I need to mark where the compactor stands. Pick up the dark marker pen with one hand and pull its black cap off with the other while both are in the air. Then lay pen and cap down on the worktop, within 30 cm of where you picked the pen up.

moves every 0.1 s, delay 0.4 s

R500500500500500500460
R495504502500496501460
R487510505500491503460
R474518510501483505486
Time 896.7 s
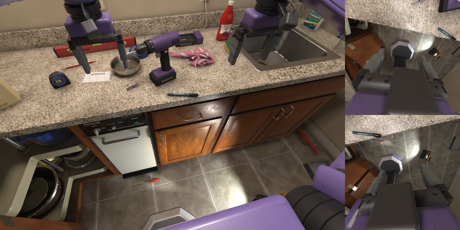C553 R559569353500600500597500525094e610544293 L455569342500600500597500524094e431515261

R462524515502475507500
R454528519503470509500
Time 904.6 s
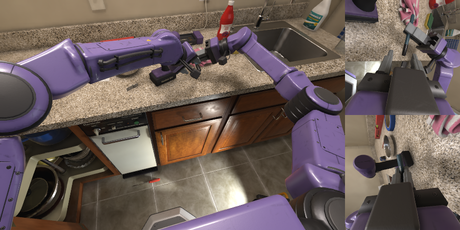C553 R522601403415549518551585513011e593578313 L521593379544568559574435519050e445540283

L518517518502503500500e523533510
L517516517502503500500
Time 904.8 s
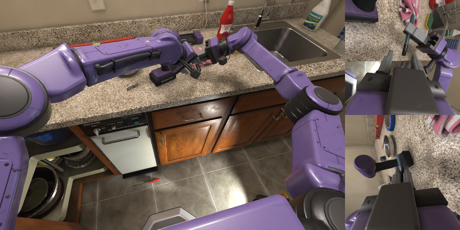C553 R522601404415549518551585513011e593578313 L521593379545568559574435518050e442543285

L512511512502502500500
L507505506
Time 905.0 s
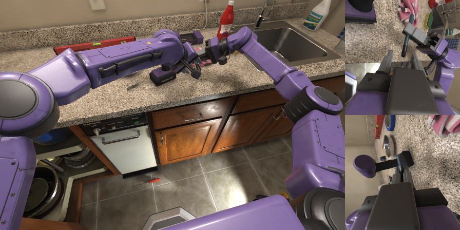C553 R522601404415549518551585513011e593578313 L523594381545567558574435517050e442547286

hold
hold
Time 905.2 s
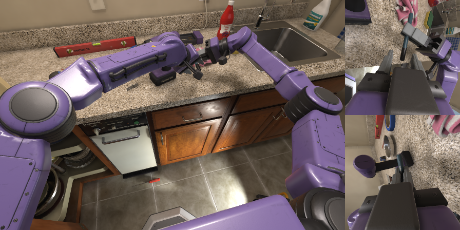C553 R522601404415549518551585513011e593578313 L526598385546567558575435515050e446553288

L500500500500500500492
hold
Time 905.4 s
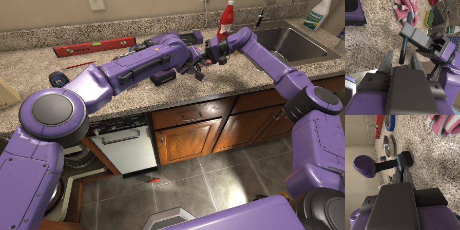C553 R522601403415549518551585513011e593578313 L528600387547566558575435513050e450558289

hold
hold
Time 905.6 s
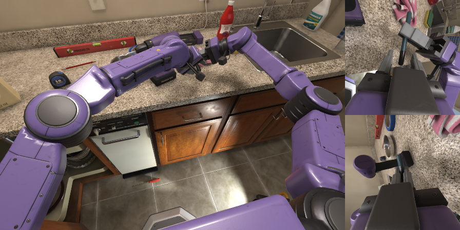C553 R522601404415549518551585513011e593578313 L529600387547566558575435513050e451559289

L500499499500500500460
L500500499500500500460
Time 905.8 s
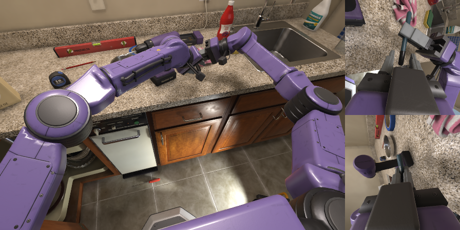C553 R522601404415549518551585513011e593578313 L529600387547566558575435513042e451559289

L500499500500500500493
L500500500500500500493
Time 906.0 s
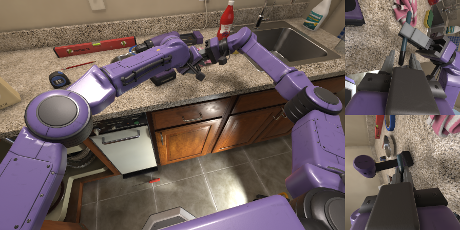C553 R522601404415549518551585513011e593578313 L529600387547566558575435513042e451559289

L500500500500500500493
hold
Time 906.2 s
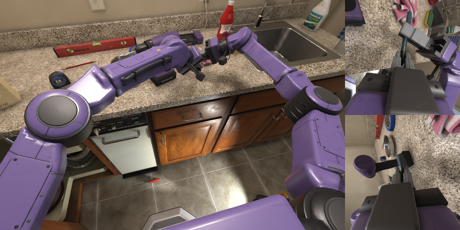C553 R522601403415549518551585513011e593578313 L529600387547566558575435513013e451559289

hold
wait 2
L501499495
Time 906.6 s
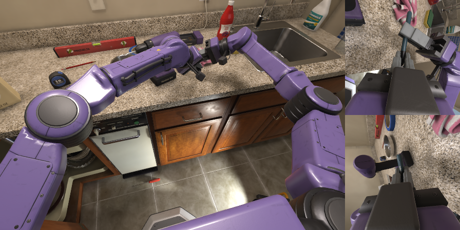C553 R522601404415549518551585513011e593578313 L529600387547566558575435513013e452559289

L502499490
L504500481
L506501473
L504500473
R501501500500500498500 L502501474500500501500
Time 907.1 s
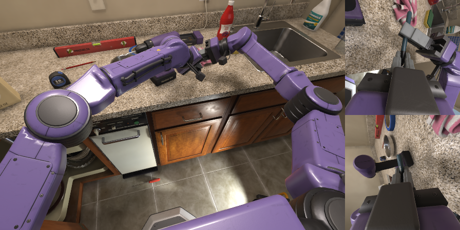C553 R522601403414549517551585513011e593578313 L529600387547566559575435513013e451558289

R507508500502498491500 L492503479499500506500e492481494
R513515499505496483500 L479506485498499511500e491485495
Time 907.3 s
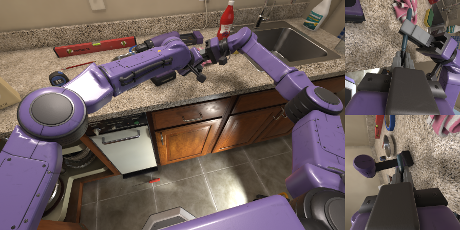C553 R523601403415549518551585513011e593578313 L530600384547566559575435513013e449555288

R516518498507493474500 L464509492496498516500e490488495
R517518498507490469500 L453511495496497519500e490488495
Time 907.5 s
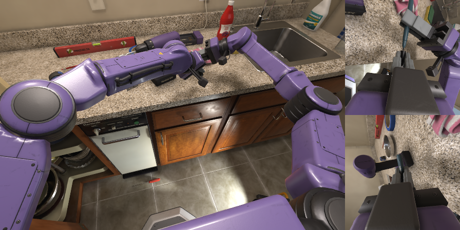C553 R522601404415549518551585513011e593578313 L530600379547566559575435513013e447550287

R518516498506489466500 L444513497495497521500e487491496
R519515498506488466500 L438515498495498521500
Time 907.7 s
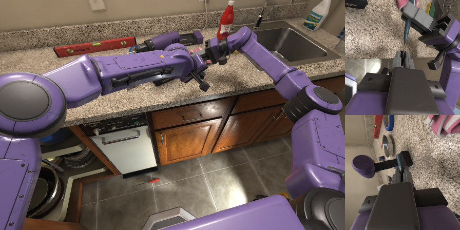C553 R523602404416552518554583514011e593577314 L530601375546567559576437513013e446546286

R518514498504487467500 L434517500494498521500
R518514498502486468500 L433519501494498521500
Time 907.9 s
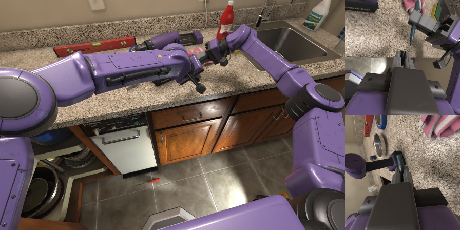C553 R526606403424563517565573520011e592575314 L524602373538572558582444515013e443543285

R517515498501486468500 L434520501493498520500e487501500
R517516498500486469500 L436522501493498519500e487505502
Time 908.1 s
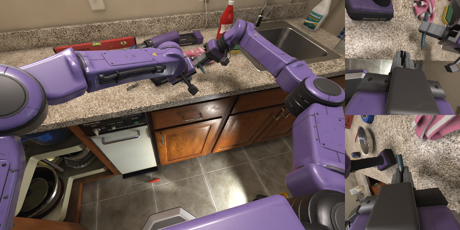C553 R529609403438577515577557528011e589571315 L514604372528578556588456518013e441541284

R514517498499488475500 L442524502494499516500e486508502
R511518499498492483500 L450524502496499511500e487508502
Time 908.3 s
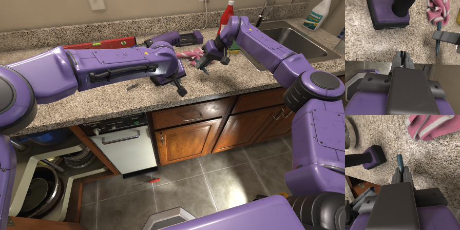C553 R533612403454588514585539536011e586567316 L502607372517583554593468520013e438540283

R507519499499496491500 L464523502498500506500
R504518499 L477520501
